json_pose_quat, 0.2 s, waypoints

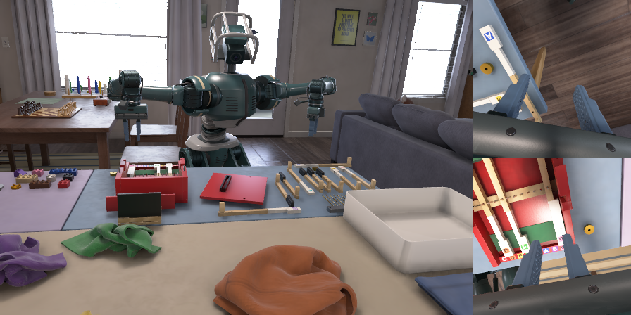R 217 -571 169, 0 0 -100, -43 -90 0, 28. L 372 230 136, 1 1 -100, -50 87 0, 59. Base. Camera 1450 -1042 507, -76 58 -30, 60 80 4
{"right": {"position": [0.217, -0.571, 0.169], "rotation": [0.000, -0.975, 0.221, 0.001], "gripper": 0.028}, "left": {"position": [0.372, 0.230, 0.136], "rotation": [0.004, -0.259, 0.966, 0.002], "gripper": 0.059}, "base": [0.000, 0.000, 0.000]}

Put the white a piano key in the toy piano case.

{"right": {"position": [0.217, -0.569, 0.176], "rotation": [0.001, -0.975, 0.221, 0.003]}, "left": {"position": [0.404, 0.192, 0.106], "rotation": [0.006, -0.390, 0.921, -0.001], "gripper": 0.026}}
